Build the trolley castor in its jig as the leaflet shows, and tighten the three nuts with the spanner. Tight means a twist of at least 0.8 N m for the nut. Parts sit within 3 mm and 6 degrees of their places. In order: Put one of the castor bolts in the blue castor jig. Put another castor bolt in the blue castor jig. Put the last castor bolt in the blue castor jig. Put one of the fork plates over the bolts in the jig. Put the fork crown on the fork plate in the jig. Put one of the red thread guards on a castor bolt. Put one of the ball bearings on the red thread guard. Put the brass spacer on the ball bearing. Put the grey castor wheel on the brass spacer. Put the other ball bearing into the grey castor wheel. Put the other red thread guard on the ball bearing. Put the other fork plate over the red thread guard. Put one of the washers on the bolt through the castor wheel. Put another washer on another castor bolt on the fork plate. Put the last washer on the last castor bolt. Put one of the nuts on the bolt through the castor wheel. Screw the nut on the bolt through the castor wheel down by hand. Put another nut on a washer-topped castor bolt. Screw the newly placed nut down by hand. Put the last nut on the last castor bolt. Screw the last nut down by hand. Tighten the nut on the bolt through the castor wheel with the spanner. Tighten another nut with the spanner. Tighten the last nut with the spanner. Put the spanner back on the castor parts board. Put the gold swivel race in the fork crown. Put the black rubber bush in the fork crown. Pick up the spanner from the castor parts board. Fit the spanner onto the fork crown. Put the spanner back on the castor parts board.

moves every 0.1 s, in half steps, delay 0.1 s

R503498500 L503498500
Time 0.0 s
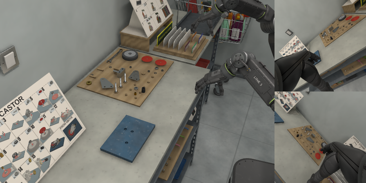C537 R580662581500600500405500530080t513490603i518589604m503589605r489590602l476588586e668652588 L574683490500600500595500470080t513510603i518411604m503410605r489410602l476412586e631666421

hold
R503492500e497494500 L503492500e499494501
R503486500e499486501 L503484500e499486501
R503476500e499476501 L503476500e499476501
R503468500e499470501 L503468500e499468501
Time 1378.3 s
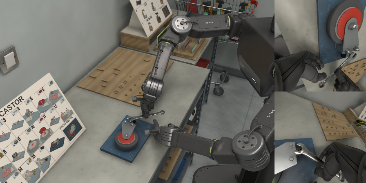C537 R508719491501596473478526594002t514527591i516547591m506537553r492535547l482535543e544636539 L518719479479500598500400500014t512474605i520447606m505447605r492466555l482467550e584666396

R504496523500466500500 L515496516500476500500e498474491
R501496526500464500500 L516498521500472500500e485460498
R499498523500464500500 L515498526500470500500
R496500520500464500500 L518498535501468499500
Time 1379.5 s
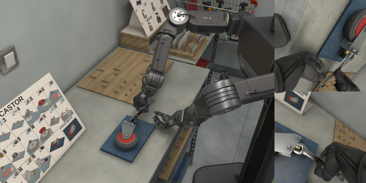C537 R504719498518596479426527561002t514527591i516547591m506537553r492535547l482535543e543633552 L520719492428500570500400500014t512474605i520447606m505447605r492466555l482467550e563635420

Re498516504 L498502537500472500500e485526537
R500500497 L495500531500476500500e491526526
L496500525500480500500e493522525
Le496514514
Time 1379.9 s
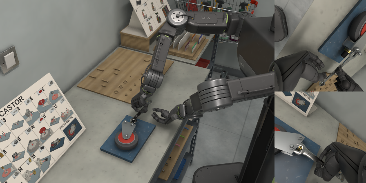C537 R503720498519596480421527555002t514527591i516547591m506537553r492535547l482535543e543636554 L519719498418500557500400500014t512474605i520447606m505447605r492466555l482467550e560639427

hold
hold
Rt501509495i501495499r500501500
hold
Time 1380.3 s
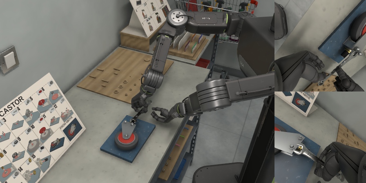C537 R503720498519596480421527555002t514527591i516547591m506537553r492535547l482535543e543636554 L518719499416500553500400500014t512474605i520447606m505447605r492466555l482467550e560641429

R503498500499500499500
R501498499495500491500
R500500497491498484500
R502500496492498485500i501493496
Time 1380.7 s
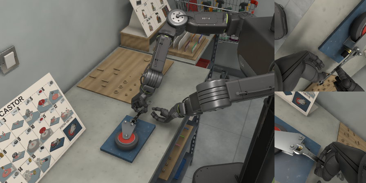C537 R503720498522595479422530555002t514527590i516548592m506537553r492536547l482535543e543636554 L518719499416500554500400500014t512474605i520447606m505447605r492466555l482467550e560641429

R502500496495500491500
hold
hold
hold
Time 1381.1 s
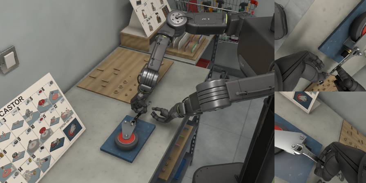C537 R503720497527593476424536554002t514527590i516547591m506537553r492536547l482535543e543638555 L518719499416500554500400500014t512474605i520447606m505447605r492466555l482467550e560641429

hold
R501498499502500506500
R500498497505500509500
R500498494505500509500
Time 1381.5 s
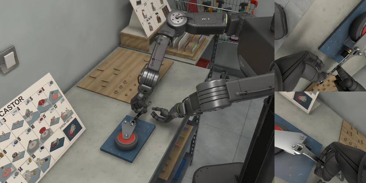C537 R503720497526594477423534554002t514527590i516547591m506537553r492536547l482535543e543638555 L518719499416500554500400500014t512474605i520447606m505447605r492466555l482467550e560641429

R500498494
R502498493i501494498
R499498493
R499498493
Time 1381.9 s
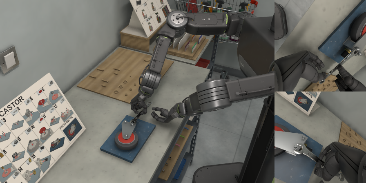C537 R503720495523595479422531555002t514527590i516548592m506537553r492536547l482535543e543637553 L518719499416500554500400500014t512474605i520447606m505447605r492466555l482467550e560641429

R499498493
R501498492
R501498492
R500500494
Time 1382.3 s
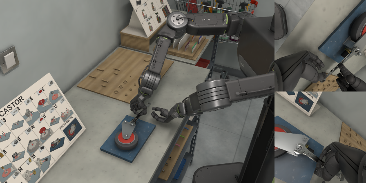C537 R502720494523595479422531555002t514527590i515548592m506537553r492536547l482535543e543638552 L518719499416500554500400500014t512474605i520447606m505447605r492466555l482467550e560641429

R500500494
hold
hold
hold
hold
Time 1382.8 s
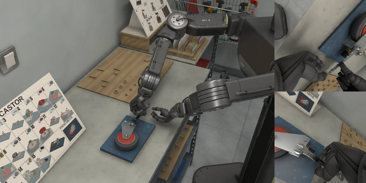C537 R502720493523595478422531555002t514527590i515548592m506537553r492536547l482535543e543638551 L518719499416500554500400500014t512474605i520447606m505447605r492466555l482467550e560641429

L493500507e500508500
L485500513500498500500e498512507
L478500517e498514510
L478500517e500516506
L485500510
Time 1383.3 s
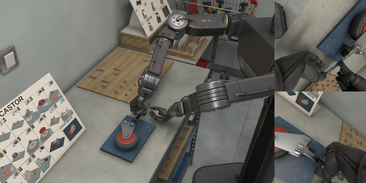C537 R502720493523595478422531555002t514527590i515548592m506537553r492536547l482535543e543639551 L516719501415500553500400500014t512474605i520447606m505447605r492466555l482467550e559642430

L494500505
hold
hold
hold
